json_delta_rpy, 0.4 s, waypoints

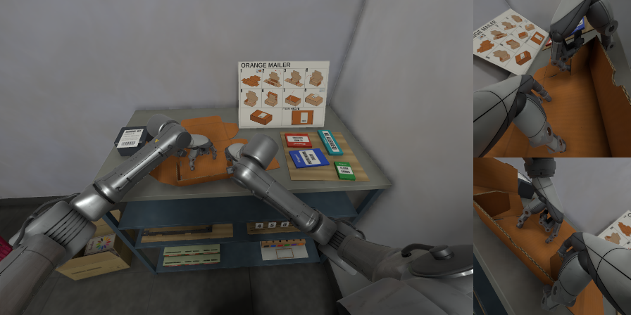R 604 -178 875, 12 2 -99, 98 14 12, 32, tips 14 17 124, 16 84 125, 7 47 80, -11 43 72. L 695 -86 858, 1 0 -100, -37 93 -1, 57, tips 10 0 134, 16 -99 136, 7 -48 68, -11 -46 61. Base. Head -19 44. Camera 128 -27 1410, 69 -23 -69, -32 -95 0

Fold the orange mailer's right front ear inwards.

{"right": {"position": {"x": 0.3, "y": 6.7, "z": 0.0}, "rotation": {"roll": -0.4, "pitch": 2.6, "yaw": -1.8}, "grip": 0.27, "thumb": {"thumb_x": -0.8, "thumb_y": -0.1, "thumb_z": 2.3}, "index": {"index_x": 0.8, "index_y": -8.5, "index_z": -2.1}, "middle": {"middle_x": 0.4, "middle_y": 0.0, "middle_z": 0.8}, "ring": {"ring_x": 0.0, "ring_y": 0.0, "ring_z": 0.1}}, "left": {"position": {"x": -0.9, "y": 2.8, "z": -18.1}, "rotation": {"roll": -0.1, "pitch": 0.7, "yaw": 0.0}, "grip": 0.40, "thumb": {"thumb_x": 0.0, "thumb_y": -11.5, "thumb_z": 1.0}, "index": {"index_x": 1.2, "index_y": 10.9, "index_z": 1.0}, "middle": {"middle_x": 0.0, "middle_y": 0.4, "middle_z": 0.3}, "ring": {"ring_x": 0.0, "ring_y": 1.0, "ring_z": 1.3}}, "base": {"forward": 0.0, "left": -0.1, "turn_left": 0.0}, "head": {"pan": 0.1, "tilt": 0.0}}
